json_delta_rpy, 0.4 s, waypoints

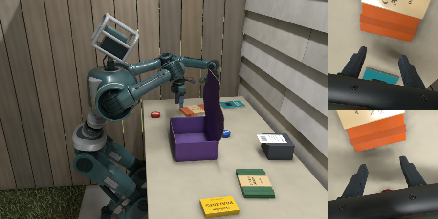R 398 123 868, 2 0 -100, 22 -97 0, 60. L 605 172 868, 0 0 -100, -24 97 0, 60. Base. Camera 149 -1556 1547, 9 92 -39, 99 -10 -1

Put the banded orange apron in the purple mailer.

{"right": {"position": {"x": 0.6, "y": -0.6, "z": -41.3}}, "left": {"position": {"x": -4.3, "y": -1.1, "z": -40.4}}, "base": {"forward": -0.1, "left": 0.0, "turn_left": 0.0}}
